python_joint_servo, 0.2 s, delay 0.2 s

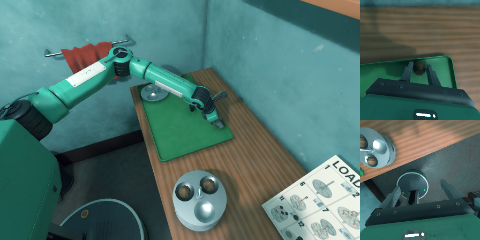R joints 124 51 -96 118 -62 98 -112, 451 -218 302, 0 0 -100, 0 -100 0, 110. L joints 95 47 -113 80 -102 45 37, 781 355 30, 52 -4 -85, -8 -100 0, 37. Torso joints 525. Base. Camera 517 -195 706, 7 66 -74, 99 -16 -4
right.servo_j([2.163, 0.893, -1.679, 2.062, -1.078, 1.708, -1.959])
right.gripper.move(0.110)
left.servo_j([1.659, 0.815, -1.967, 1.391, -1.786, 0.784, 0.647])
left.gripper.move(0.037)
torso.move(0.525)
base.move(0.000, 0.000, 0.000)

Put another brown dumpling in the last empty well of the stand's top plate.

left.servo_j([1.754, 0.835, -1.955, 1.454, -1.715, 0.850, 0.566])
left.gripper.move(0.034)
